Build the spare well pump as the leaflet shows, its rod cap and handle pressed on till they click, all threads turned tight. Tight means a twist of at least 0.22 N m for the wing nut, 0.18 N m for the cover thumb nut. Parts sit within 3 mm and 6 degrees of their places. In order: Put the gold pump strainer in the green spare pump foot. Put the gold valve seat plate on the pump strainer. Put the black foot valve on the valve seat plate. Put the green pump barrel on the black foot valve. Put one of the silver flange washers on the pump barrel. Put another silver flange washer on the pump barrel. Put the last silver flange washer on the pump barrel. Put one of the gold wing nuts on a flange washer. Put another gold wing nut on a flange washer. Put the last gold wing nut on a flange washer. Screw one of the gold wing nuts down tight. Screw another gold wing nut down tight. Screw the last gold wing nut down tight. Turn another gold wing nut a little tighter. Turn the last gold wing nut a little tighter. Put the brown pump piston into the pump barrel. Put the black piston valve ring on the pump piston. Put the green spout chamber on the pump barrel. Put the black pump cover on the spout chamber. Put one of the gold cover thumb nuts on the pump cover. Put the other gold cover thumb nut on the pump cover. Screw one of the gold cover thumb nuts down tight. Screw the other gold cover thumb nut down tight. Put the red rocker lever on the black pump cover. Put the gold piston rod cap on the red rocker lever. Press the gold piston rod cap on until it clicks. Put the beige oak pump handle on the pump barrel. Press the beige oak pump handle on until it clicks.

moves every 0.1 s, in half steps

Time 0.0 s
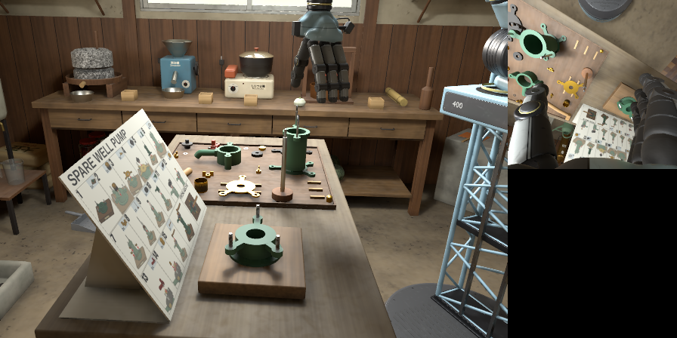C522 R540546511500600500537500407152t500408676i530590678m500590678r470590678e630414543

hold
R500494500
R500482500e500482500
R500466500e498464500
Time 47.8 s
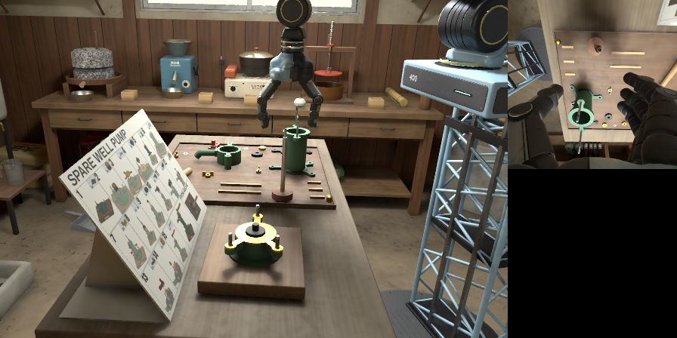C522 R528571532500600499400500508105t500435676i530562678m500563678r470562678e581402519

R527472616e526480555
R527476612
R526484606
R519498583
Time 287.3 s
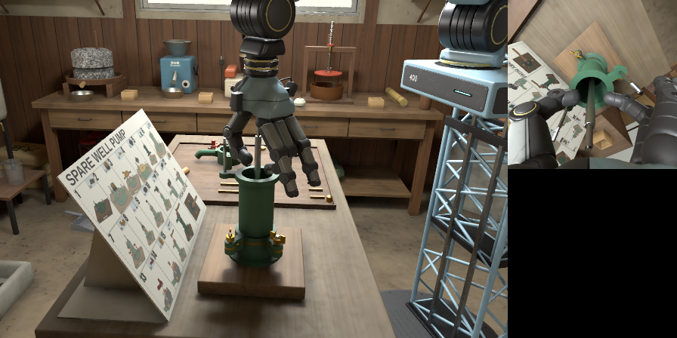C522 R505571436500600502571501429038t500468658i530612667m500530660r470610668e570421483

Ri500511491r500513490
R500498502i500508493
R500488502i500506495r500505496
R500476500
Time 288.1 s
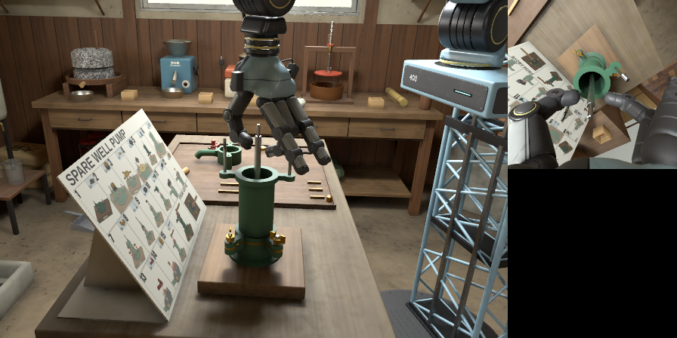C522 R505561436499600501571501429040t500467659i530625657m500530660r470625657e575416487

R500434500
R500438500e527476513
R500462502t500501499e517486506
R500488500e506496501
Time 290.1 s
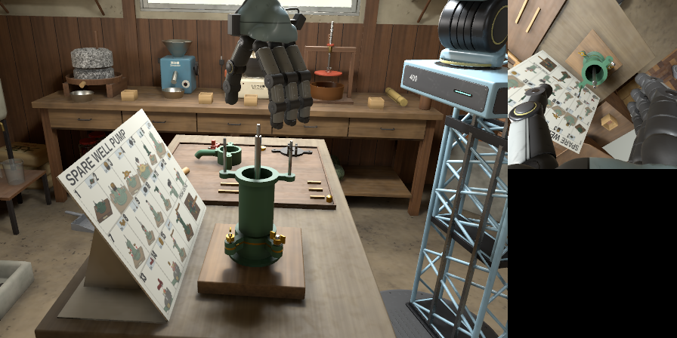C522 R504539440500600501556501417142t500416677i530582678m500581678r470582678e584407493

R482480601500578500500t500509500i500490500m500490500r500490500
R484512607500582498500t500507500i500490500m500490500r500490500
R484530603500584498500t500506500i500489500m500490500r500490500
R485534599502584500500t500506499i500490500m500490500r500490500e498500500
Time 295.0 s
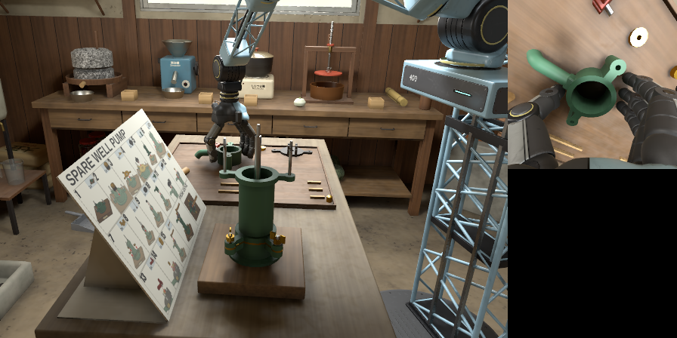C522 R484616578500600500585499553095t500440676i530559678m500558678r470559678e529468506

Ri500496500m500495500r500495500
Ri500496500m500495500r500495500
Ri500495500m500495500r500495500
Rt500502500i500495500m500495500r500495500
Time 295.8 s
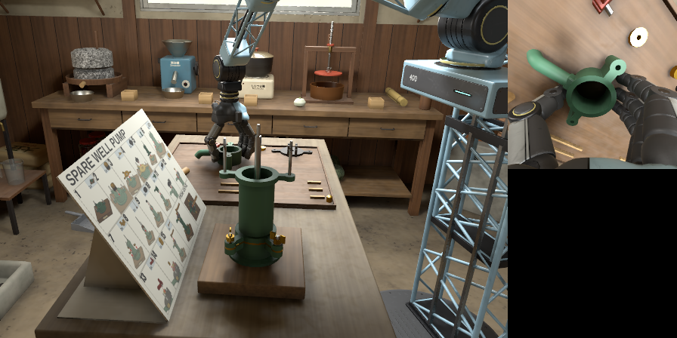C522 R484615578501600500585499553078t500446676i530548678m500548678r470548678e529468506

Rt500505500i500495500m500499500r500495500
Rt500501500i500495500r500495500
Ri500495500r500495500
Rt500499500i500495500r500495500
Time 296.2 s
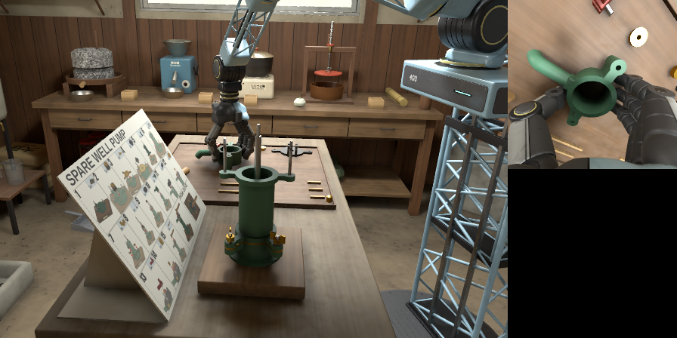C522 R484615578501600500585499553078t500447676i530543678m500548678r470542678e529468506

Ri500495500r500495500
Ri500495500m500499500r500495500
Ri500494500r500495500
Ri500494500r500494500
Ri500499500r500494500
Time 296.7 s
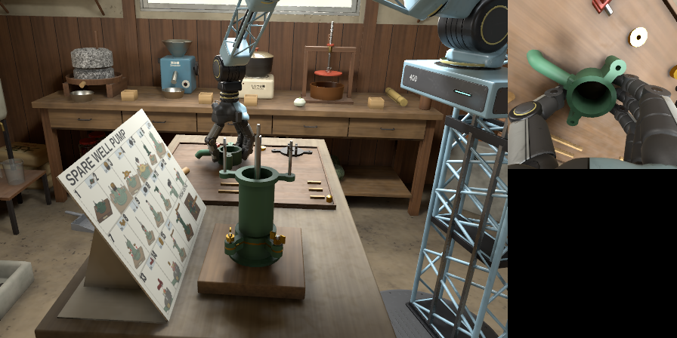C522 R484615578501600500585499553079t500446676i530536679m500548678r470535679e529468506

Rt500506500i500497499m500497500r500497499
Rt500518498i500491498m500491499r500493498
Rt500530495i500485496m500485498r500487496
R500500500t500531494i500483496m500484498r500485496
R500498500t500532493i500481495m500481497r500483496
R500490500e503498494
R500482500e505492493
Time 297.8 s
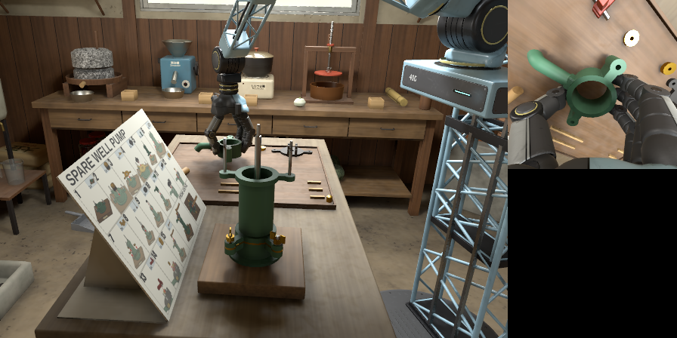C522 R484609578501600500585499553073t500450676i530535678m500546678r470533678e531464504

R500470500e508482499
Re504492502
hold
hold
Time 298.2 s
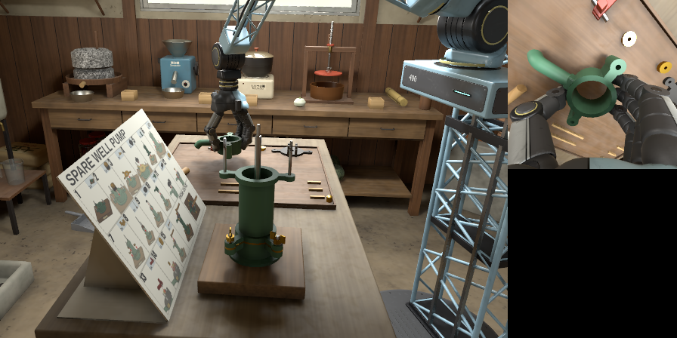C522 R484607578501600500585499553073t500450676i530535678m500546678r470533678e531463504

R504470480500496502500
R507446457500492502500
R510432429502486502500
R516430411502480502500
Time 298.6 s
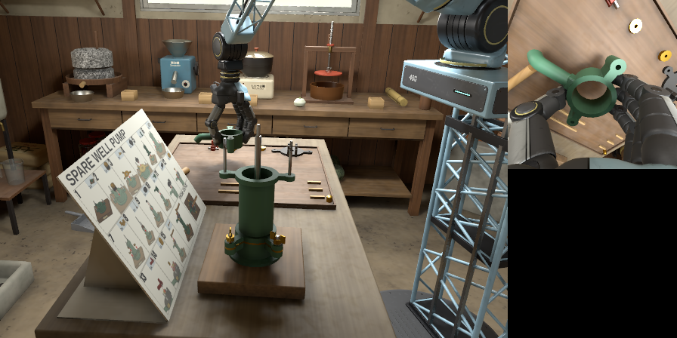C522 R486597567500600500580499559073t500450676i530535678m500546678r470533678e537455497

R516428399500474502500e562438435
R516428393500472500500e566442433
R517428389500470500500
R517428391500468500500
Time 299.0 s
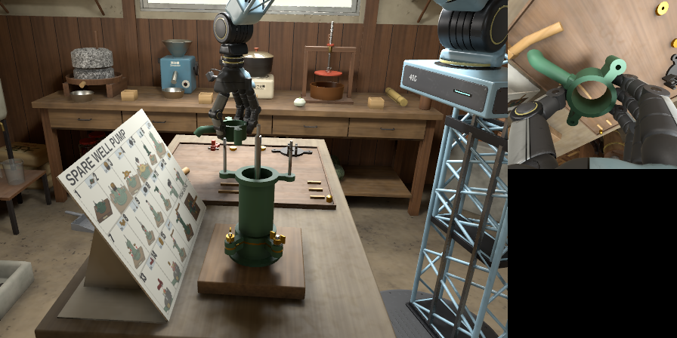C522 R489583543500600501566499575073t500450676i530535678m500546678r470533678e551441483

R516428393500466500500
R519430391500464500500e575450456
R517430389498462500500e577452461
R517430391498462502500e576454469
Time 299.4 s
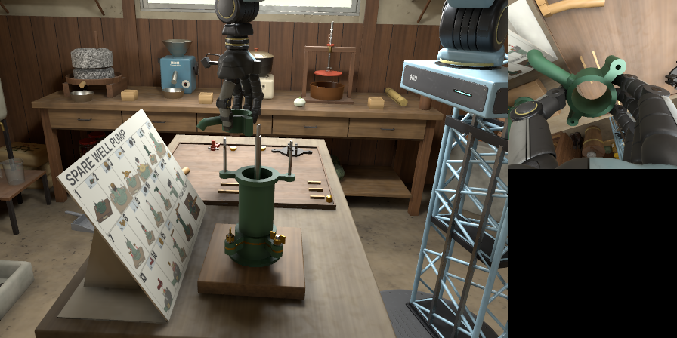C522 R493569520500600501542499591073t500450676i530535678m500546678r470533678e568430472

R516430393500462502500e575456478
R519430391500462500500
R517430391498462500500
R517430391498462502500
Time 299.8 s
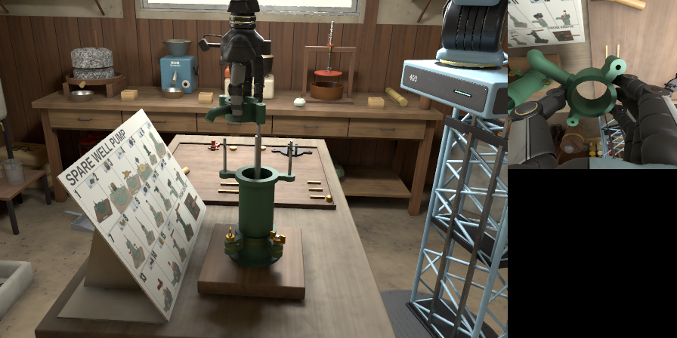C522 R496555496500600501514499599073t500450676i530535678m500546678r470533678e585421467

R516430393498462502500
R517430391498464500500e557476491
R517430391498464500500e552480490
R517432391498466500500e549480496
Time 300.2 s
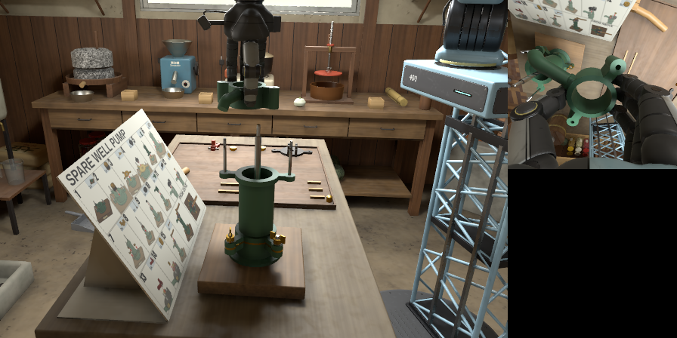C522 R500541472500600502486498599073t500450676i530535678m500546678r470533678e599415465

R516430393498468502500e542482501
R518432393498468502500e536486500
R519448387498470500500e527496491
R519474385498474500500e516508482
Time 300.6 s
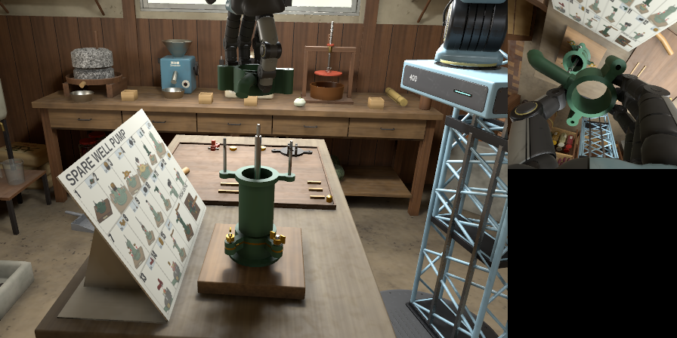C522 R503530448499600502464498593073t500450676i530535678m500546678r470533678e607413463

R515524409498478502500
R509566441498484502500
R505576472498492500500
R501562492
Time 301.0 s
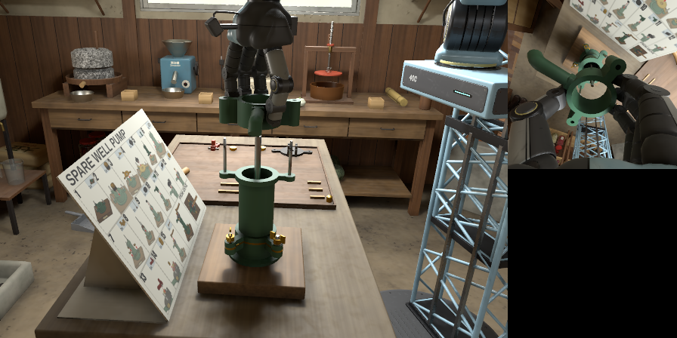C522 R505543436499600503454497589073t500450676i530535678m500546678r470533678e606419455

R502534502
R501512506
hold
hold
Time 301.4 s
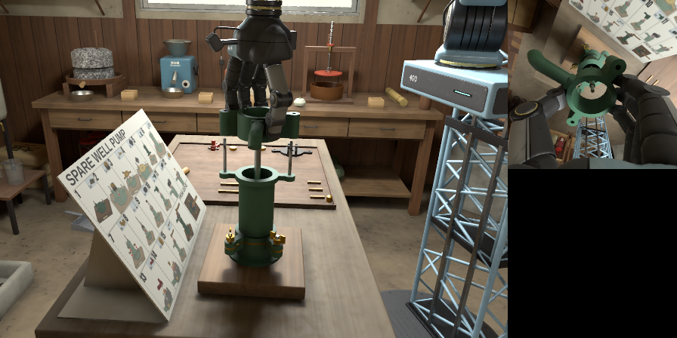C522 R505548436499600502455498589073t500450676i530535678m500546678r470533678e604421454

hold
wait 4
R500494502496498500500
R498498504492498501500
R498500504
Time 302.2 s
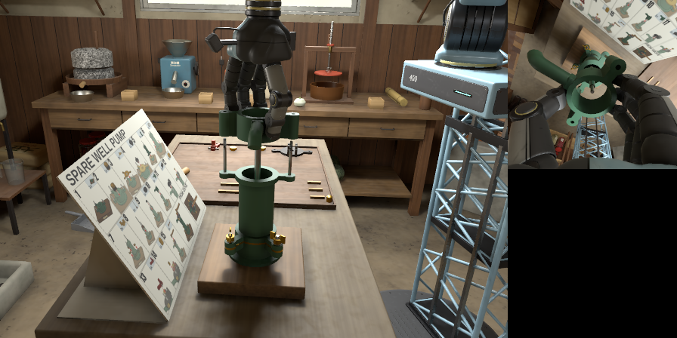C522 R504548436499600500454500589073t500450676i530535678m500546678r470533678e603420455

R502498502
R502500500
R502502500
R500502502
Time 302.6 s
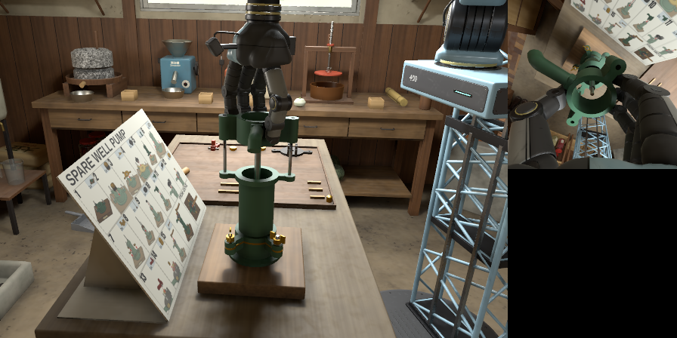C522 R505550436498600499454500589073t500450676i530535678m500546678r470533678e603421455

R500504502
hold
hold
hold
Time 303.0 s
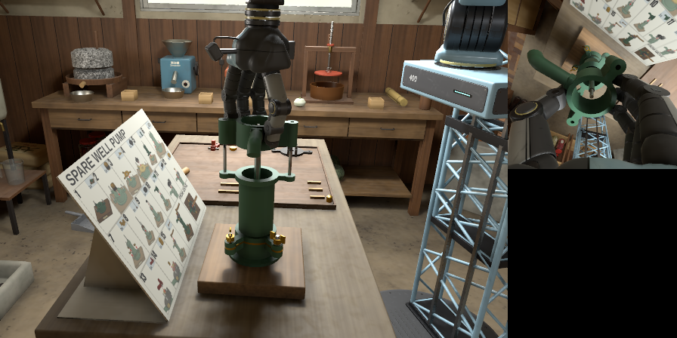C522 R504552436499600499454500589073t500450676i530535678m500546678r470533678e602421455

R502500500
R502512500
R502524502
R502530502
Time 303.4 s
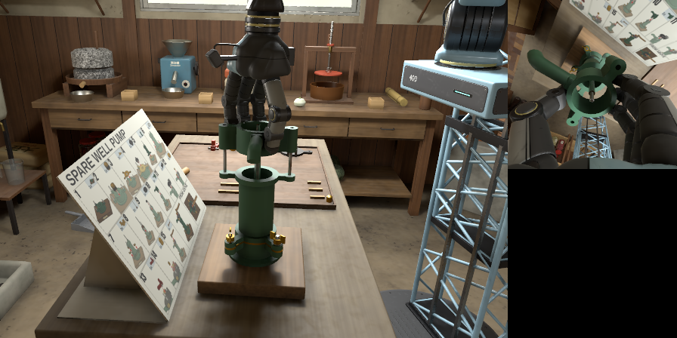C522 R504555436499600499454500589073t500450676i530535678m500546678r470533678e601423454

R502532502498498500500
R500530500e485518486
R500524500i500482496r500485497e489516487
R502518500e491510495
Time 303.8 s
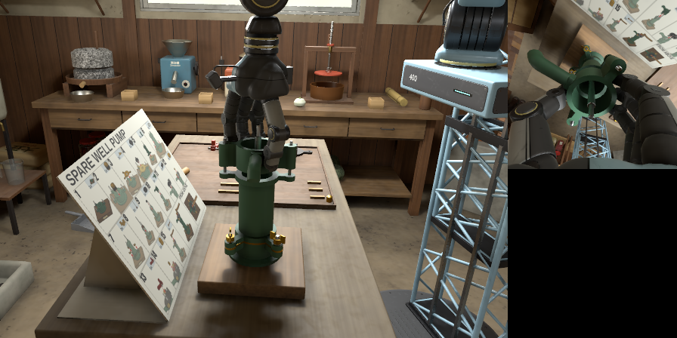C522 R504564436499600499453500588073t500450676i530535678m500546678r470533678e598427451

R502510502e492506501
R502504502e494504501
R502498502e496500504
Re495496506
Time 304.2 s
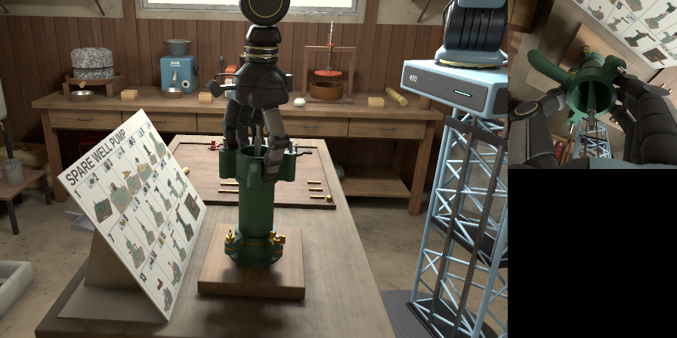C522 R504566436499600499453500588073t500450676i530535678m500546678r470533678e597429450

hold
hold
hold
R500500500t500524496i500486497m500486498r500489498
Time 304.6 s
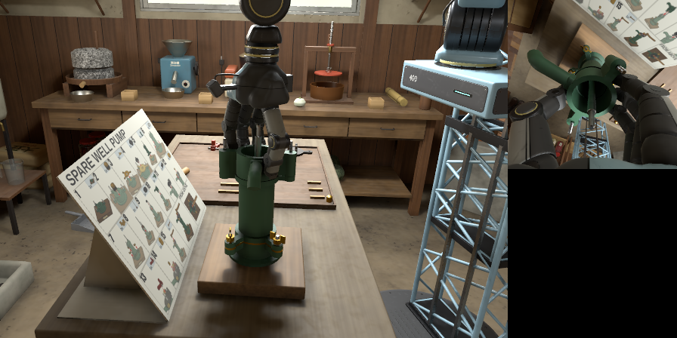C522 R504566436499600499453500588073t500450676i530535678m500546678r470533678e597429450

Rt500508499i500495499m500495499r500496499
Rt500497500i500502500m500502500r500502500
R500500500498502500500t500495500i500504500m500503500r500505500
Rt500495500i500504500m500504500r500507500
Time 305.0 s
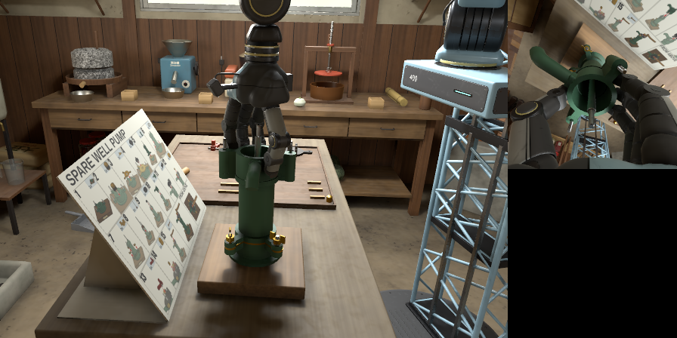C522 R505566436499600499452501588071t500451675i530535678m500546678r470531678e597428450

Rt500496500i500504500
Rt500495500i500505500m500504500r500505500
Rt500493500i500510500m500507500r500510500
Rt500491500i500515500m500509500r500516500
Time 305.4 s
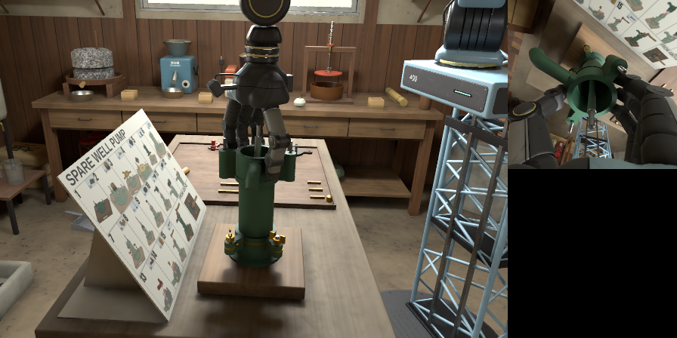C522 R505567436499600498453501588081t500446675i530540678m500550678r470538678e597428450

Rt500489500i500517500m500511500r500519500
Rt500493500m500507500
Rt500497500m500502500r500507500
R500496502m500499500
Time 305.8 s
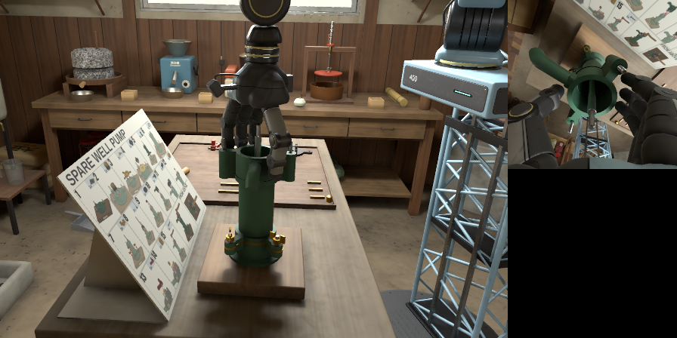C522 R505567436499600498454501589101t500436676i530558678m500561678r470557678e597428450

R500482502t500502500m500498500
R500466500t500502500
R500450500t500502500
R500444500
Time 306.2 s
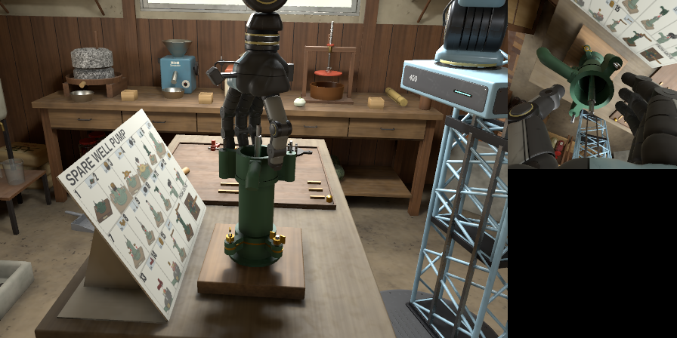C522 R505562436499600498454501589098t500438676i530559678m500559678r470558678e599425452

R500464500
R500488500
hold
R500500500
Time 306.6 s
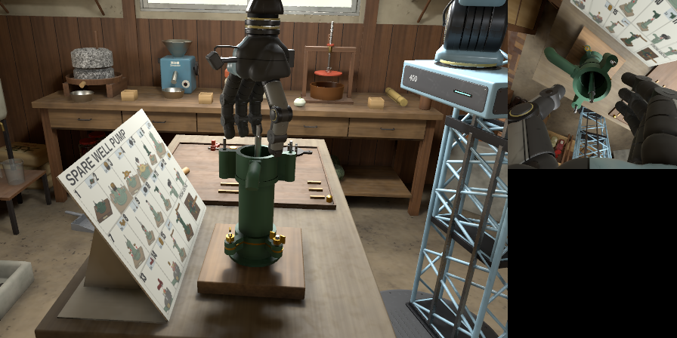C522 R504555436499600498454501589097t500438676i530559678m500559678r470558678e601423454

Rr500501500
Rt500496502i500505501m500504501r500510501
Rt500488503i500515502m500515502r500529498
Rt500479502i500519501m500524501r500546491
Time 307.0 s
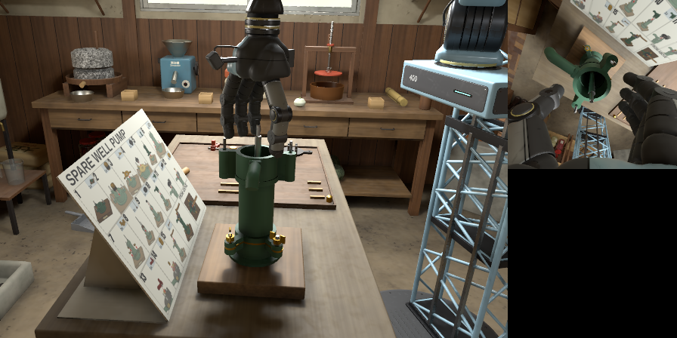C522 R505555436499600498454501589108t500434677i530565680m500565679r470571679e601423454

Rt500475499i500525498m500524499r500547484
Rt500483499i500518498m500516498r500531485
Rr500517489
Rt500494499r500511492
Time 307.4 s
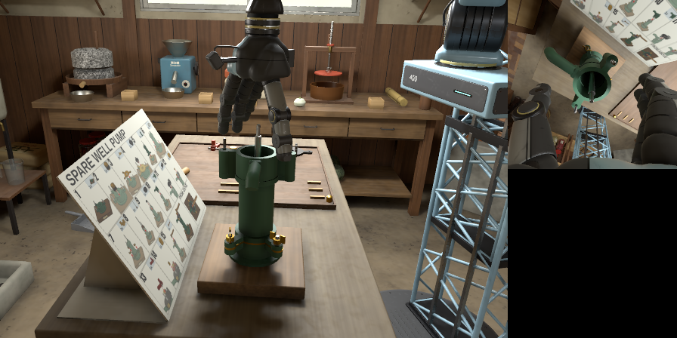C522 R505555436499600498454501589152t500411677i530590678m500590678r470618662e601423454

hold
R500494502t500500499i500498500m500498500
R501470506t500505499i500494500m500494500
R504446519500502500500t500508499i500492500m500491500
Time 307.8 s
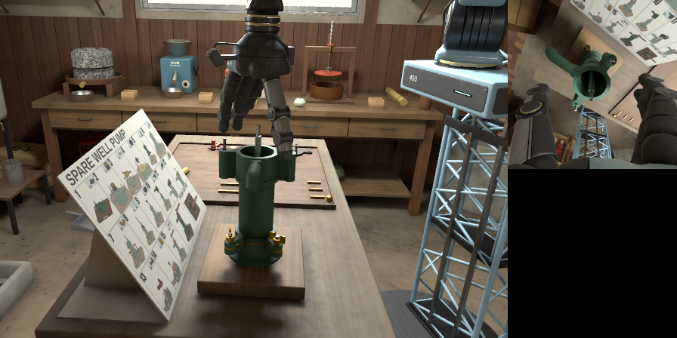C522 R505553437499600498454501589152t500410677i530588678m500587678r470623659e602422455

R512446554500508500500t500509499i500491500m500490500
R518466591500518502500t500510500i500490500m500490500
R521498611498530504500t500509500i500490500m500490500
R524522620498540504500t500507500i500490500m500490500e509474529
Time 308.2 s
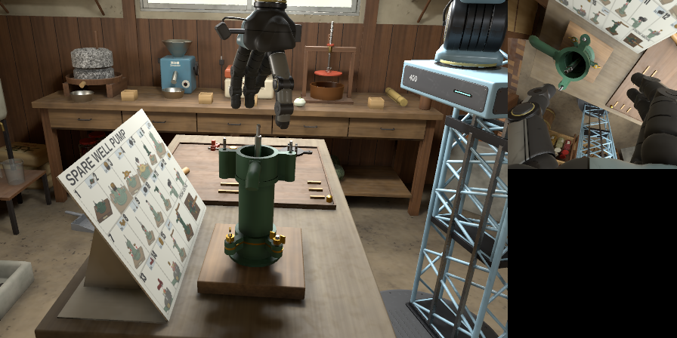C522 R508546454497600497466501594129t500422676i530574679m500574678r470623659e606413464

R524536620498546504500t500506500i500490500m500490500e504484519
R525540618499552506500t500506500i500489500m500489500
R524540620499556506500t500507500i500489500m500489500
R526538620499558506500t500508499i500489500m500489500
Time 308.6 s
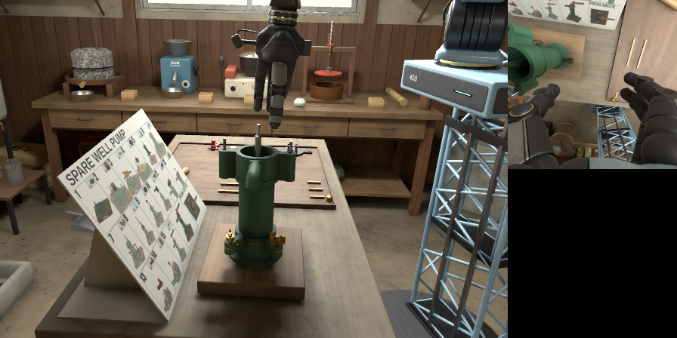C522 R514554480492600497504503600108t500429677i530561678m500560678r470623659e605410468

R525540618501560508500t500509499i500489500m500489500
R525542618503564508500t500509500i500489500m500489500
R527542616503566508500t500509500i500489500m500489500e475518489
R525540616505566507500t500510500i500489500m500489500e467524486
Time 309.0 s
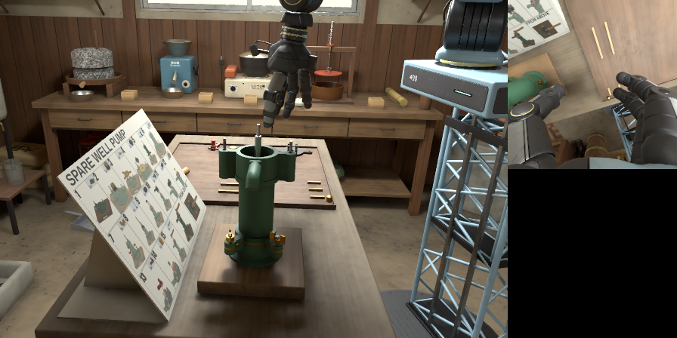C522 R519562502487599502544504590088t500438676i530550678m500549678r470623659e600411470

R525540616505566507500t500510500i500490500m500495500e457528489
R525542618505566507500t500510500i500495500m500495500
R525542618507564507500t500510500i500496500m500496500
R523540615507564505500t500510500
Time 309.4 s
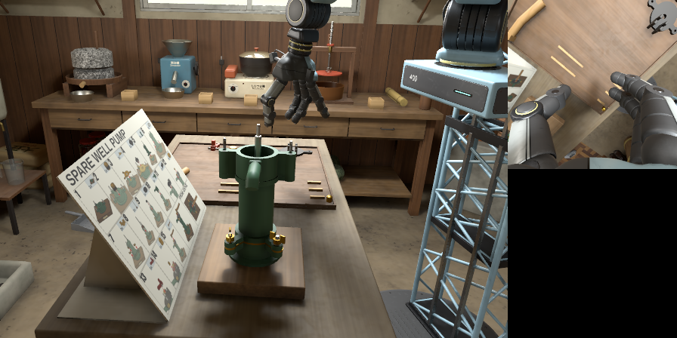C522 R524572528485598512582506557068t500449676i530540679m500541678r470623659e589417470

R523540615507562505500t500500499m500499500
R523542617510560503500t500507499i500493499m500493499r500500499e420562497
R525542618508558503500t500502500i500499500m500499500r500502498e413572500
R523542615508556503500t500505500i500501500e410574512
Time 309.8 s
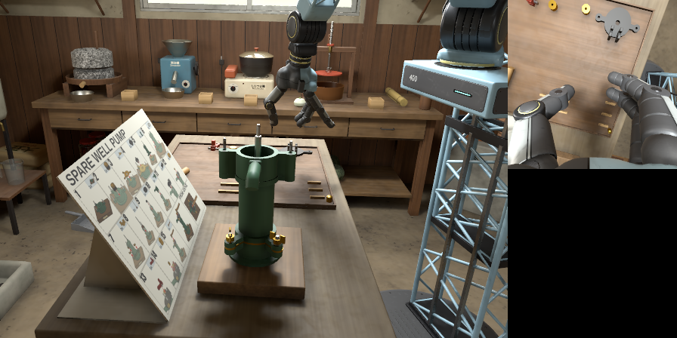C522 R531582557491597523599507508056t500456676i530535678m500535678r470620661e571429471

R523544615508552501500t500504500i500499500m500499500
R523550613508546499500i500502500m500501500r500505496
R520560603506538501500
R518568587504530500500i500502500r500502498e415578557
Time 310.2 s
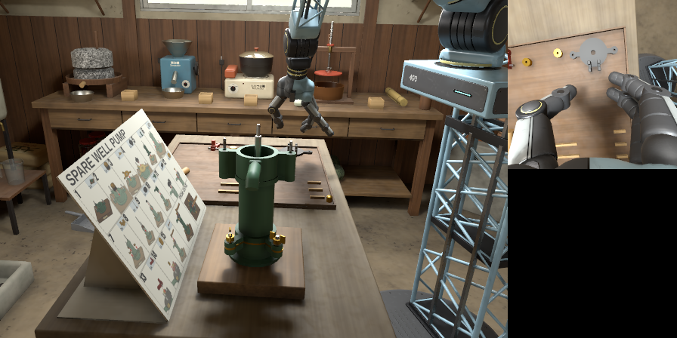C522 R536593581501596530596508473054t500460676i530537678m500537678r470624657e550445481

R512566556502518500500e437566543
R505558525
R501534508
R502514504
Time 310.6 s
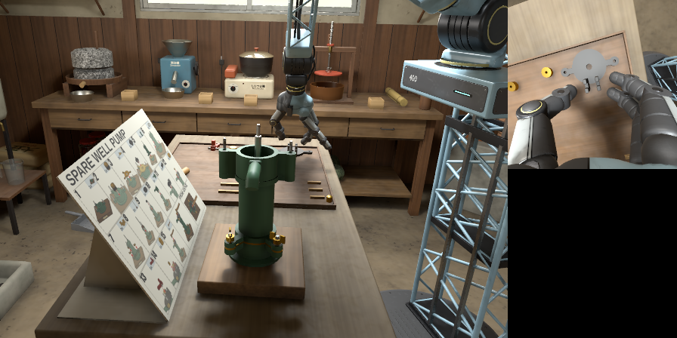C522 R537605589503595530594508466054t500460676i530538678m500537678r470624657e540456488

R502504500
hold
R500500500
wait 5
R500502498
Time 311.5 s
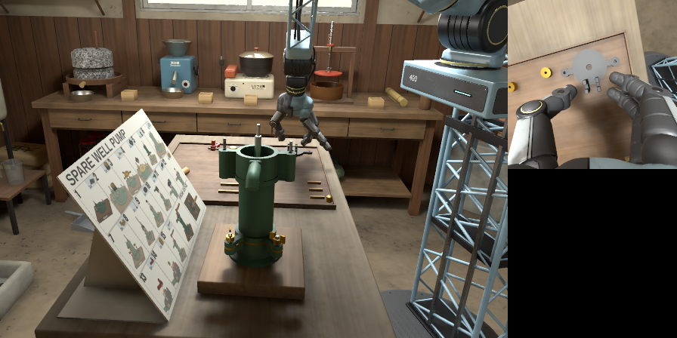C522 R537606590503595530594508466054t500460676i530538678m500537678r470624657e539457489

hold
R500500500
hold
hold
R502520502
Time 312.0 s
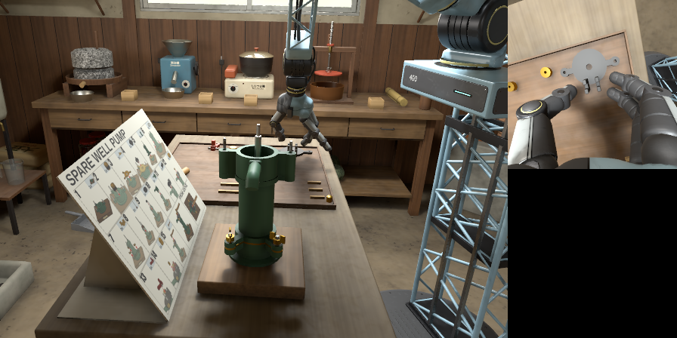C522 R537606589503595530594508466054t500460676i530538678m500537678r470624657e539457489

R502540504500498500500
R502542504e479540504
R500532502
R500518500
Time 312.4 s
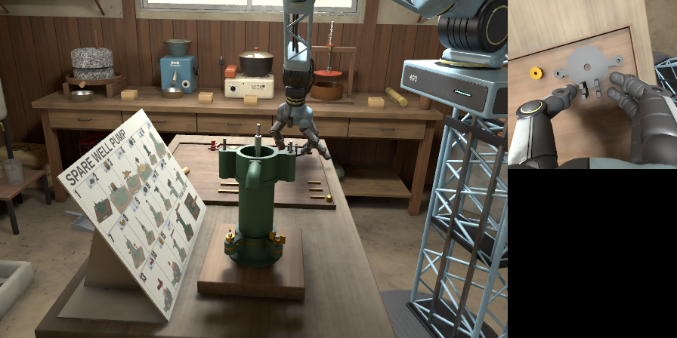C522 R538614590503595531594508467054t500460676i530538678m500537678r470624657e535464490

hold
hold
hold
Rt500502500i500498500m500498500
Rt500505500i500495500m500495500
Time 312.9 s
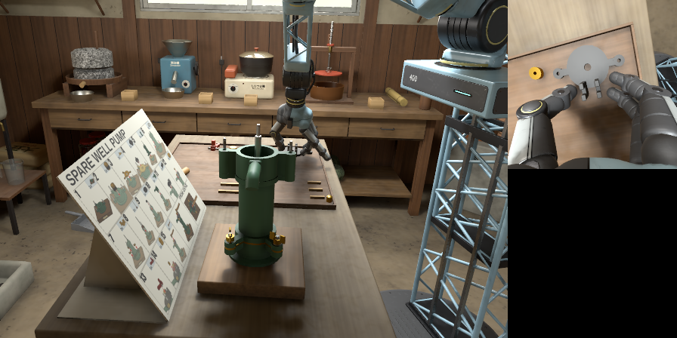C522 R538615590503595530594508467052t500461676i530537678m500536678r470624657e535465490

Ri500495500m500495500
Rt500505500i500495500m500495500
Rt500505500i500495500m500495500
Rt500505500i500495500m500495500
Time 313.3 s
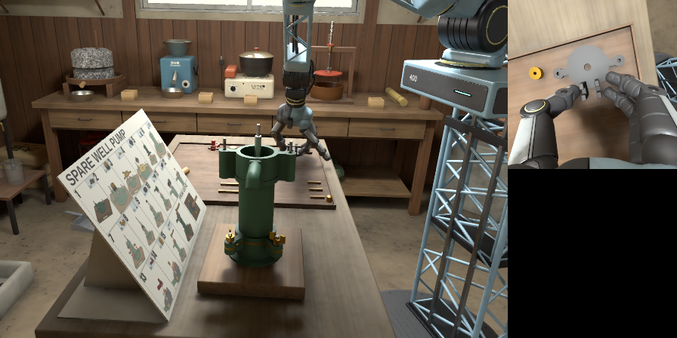C522 R538615590503595530594508467040t500467676i530530678m500530678r470624657e535465490

Rt500505500i500495500m500495500
Rt500505500i500495500m500495500
Rt500505500i500495500m500495500
Rt500499500i500495500m500500499
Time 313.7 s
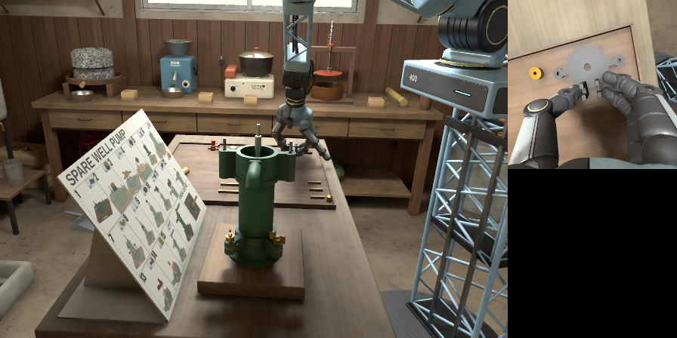C522 R538615590503595530594508467033t500470676i530524678m500526679r470624657e535465490

Ri500495500
Ri500495500
Ri500495500
Ri500495500m500501501
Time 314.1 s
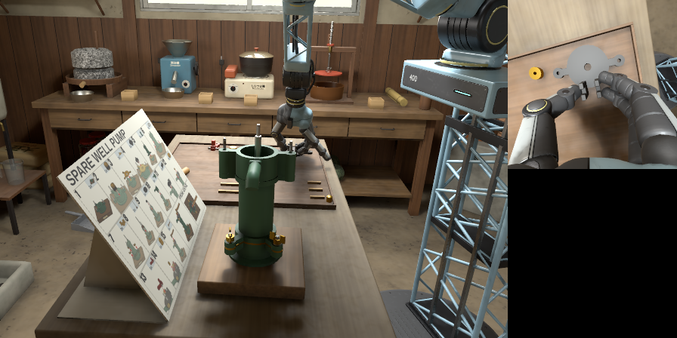C522 R538615590503595530594508467035t500468676i530519678m500527677r470624657e535465490

Ri500495500
Rt500505499i500496499m500498500
Rt500514496i500490496m500490497r500495505
Rt500518494i500488494m500487496r500493506
R500498500t500517494i500487494m500488496r500493506
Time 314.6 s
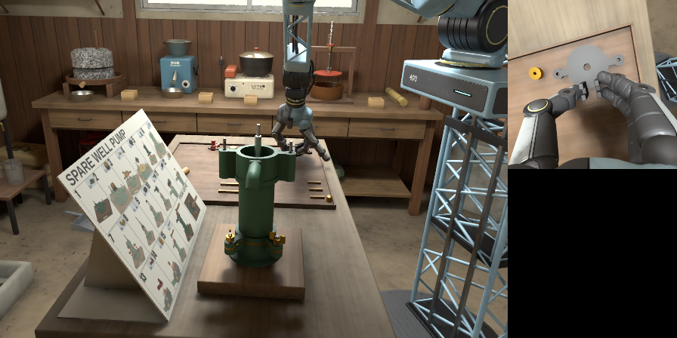C522 R538615590503595530594508467031t500471675i530516678m500525677r470621661e535465490

R500490500t500519493i500485493m500486495r500492506
R500480500t500520493i500484493m500485495r500492506
R500472500t500523491i500482492m500483494r500492506
R500468500t500526490i500479491m500481494r500492505
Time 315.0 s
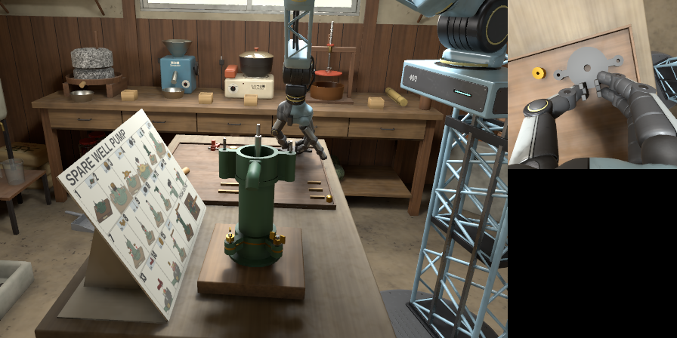C522 R538613590503595530594508467030t500472675i530516678m500525677r470612667e536461491

R500464500t500527489i500478490m500480493r500494504
R500466500r500496503
R500478498r500495503
Rr500499501
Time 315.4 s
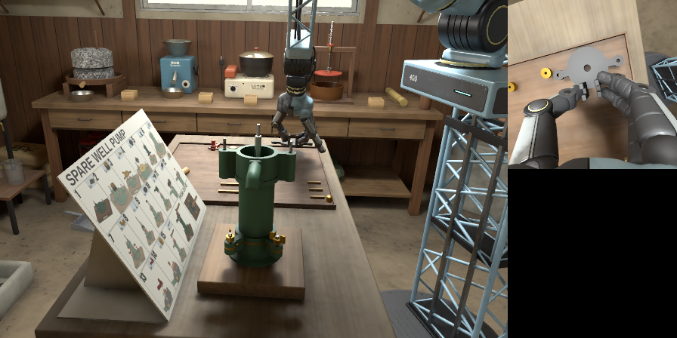C522 R538606590503595530594508467030t500472675i530516678m500525677r470605672e539455491

hold
hold
R496474481502490500500r500503498e521484472
R491450457504478500500e548458453
